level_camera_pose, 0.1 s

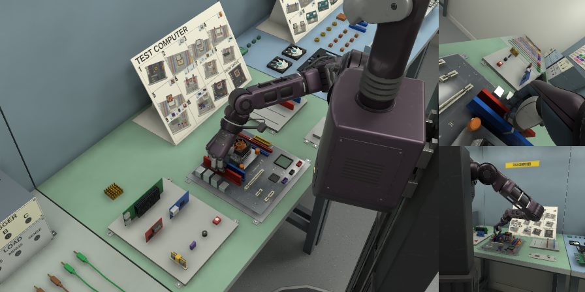R 13 1000 884, -1 100 2, -61 0 -79, 0, tips 12 33 103, 20 45 105, 5 46 105, -9 36 47, -19 35 43. Base. Camera 1043, 0 72 70, 100 0 0
R503750471499600502439500421000t500500500i500500500m500500500r500500500l500500500 B500500500

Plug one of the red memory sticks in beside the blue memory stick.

R503750471498600501439500421000t509542467i494476486m498477484
